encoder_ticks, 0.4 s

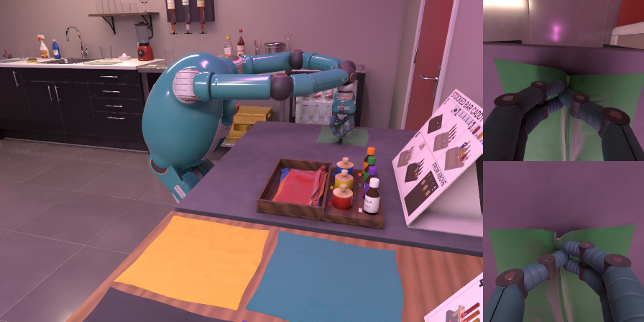R joints 116 20 -70 45 86 -93 -129, 618 32 35, -1 0 -100, -100 1 1, 0, tips 0 -4 142, 12 6 145, -12 6 145. L joints 110 60 -79 75 -83 86 40, 612 223 35, -1 -1 -100, 100 0 -1, 0, tips 0 4 143, 12 -7 144, -12 -7 146. Torso joints 381. Base. Camera 660 -1370 485, -30 87 -38, 95 31 -2
3363,2272,1256,2564,3023,992,579,0,0,-4,142,12,6,145,-12,6,145,3305,2726,1146,2906,1102,3028,2507,0,0,4,143,12,-7,144,-12,-7,146,381,0,0,2048

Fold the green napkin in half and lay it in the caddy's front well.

3385,2275,1269,2558,3029,967,575,0,0,7,136,12,-3,140,-12,-4,141,3328,2731,1155,2902,1113,3057,2504,0,0,-9,136,12,0,141,-12,6,140,381,0,0,2048
